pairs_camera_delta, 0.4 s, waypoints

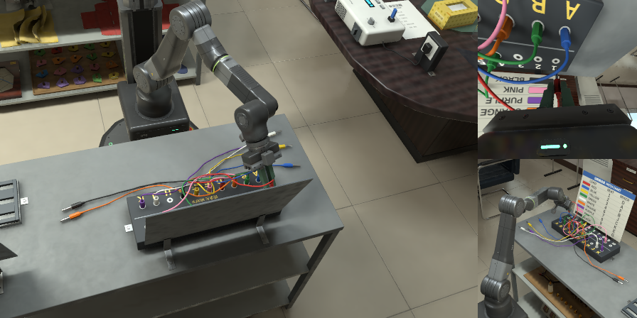R 93 77 1357, 27 90 34, 81 -40 43, 13. Base. Camera 1232, 12 -60 -79

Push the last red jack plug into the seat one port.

position x=-3 y=+6 z=+13 rotation rx=+0.0 ry=+0.0 rz=+0.1 grip=-13 | base forward=+0 left=+0 turn_left=+0.0
